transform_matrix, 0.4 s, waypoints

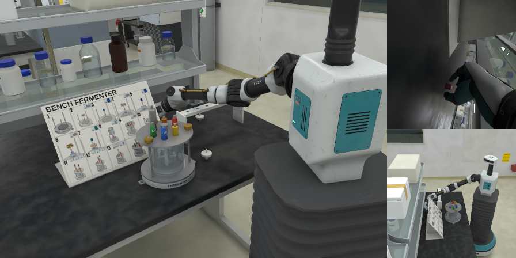R 482 -740 15, 46 -64 -62, 82 58 1, 18, tips 15 24 125, 15 70 126, 6 44 74, -10 40 66, -21 39 60. Base. Camera 451 695 710, -12 -88 -46, -99 16 -4
matrix: -0.352 0.815 0.460 0.482 0.505 0.579 -0.640 -0.740 -0.788 0.007 -0.616 0.015; gripper: 0.018; thumb: 0.015 0.024 0.125; index: 0.015 0.070 0.126; middle: 0.006 0.044 0.074; ring: -0.010 0.040 0.066; little: -0.021 0.039 0.060
base: 0.000 0.000 0.000

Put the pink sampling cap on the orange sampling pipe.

matrix: -0.353 0.815 0.459 0.480 0.506 0.579 -0.640 -0.738 -0.787 0.006 -0.616 0.015; ring: -0.010 0.041 0.065; little: -0.021 0.039 0.059
